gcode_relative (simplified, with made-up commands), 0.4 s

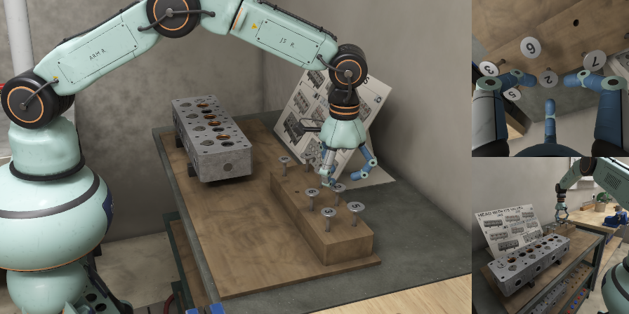R 589 -259 132, -1 1 -100, 81 59 0, 46, tips 0 -31 133, 27 15 132, -27 16 133. Base. Camera 147 -1128 681, 21 86 -45, 97 -26 -4

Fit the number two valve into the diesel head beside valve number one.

G91 G1 X-2.3 Y-2.2 Z-21.3 A0.0 B0.0 C0.0 S35.2
M100 (thumb) 0.0 3.4 -1.0
M100 (index) -5.2 -2.5 -1.4
M100 (middle) 4.7 -2.2 -1.4
